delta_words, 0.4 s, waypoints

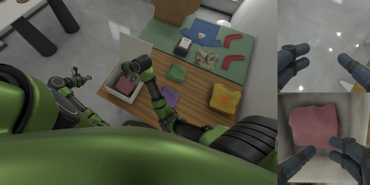R -65 649 352, -8 100 4, 88 9 -46, 17, tips 0 -19 146, 12 16 147, -12 14 147. L -395 686 385, -17 73 66, 98 17 7, 40, tips 0 29 146, 12 -28 146, -12 -28 147. Base. Camera 821, 0 93 36, 100 0 0

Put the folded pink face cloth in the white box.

R left 44 down 36 away 9 tipaway 2 tipleft 3 close 17t500511500i500489500m500491500 L right 0 close 1t500500500i500500500m500500500 B500500500
